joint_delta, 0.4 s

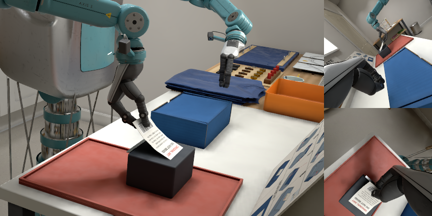R joints 104 69 -108 110 85 -74 -138, 478 -370 934, 67 0 -74, -74 0 -67, 0, tips 15 39 124, 20 49 125, 4 51 125. L joints 91 39 -99 88 125 -35 -52, 530 71 940, 6 -25 -97, -21 94 -26, 0, tips 14 -39 123, 22 -48 125, 5 -50 125. Torso joints 303. Base. Camera 863 -1189 1281, -36 87 -32, 91 41 9

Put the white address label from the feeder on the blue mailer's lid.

R536471537450548441470500t501511496i500493497m500497499 Lt500496499i500498500m500500500 B500500500
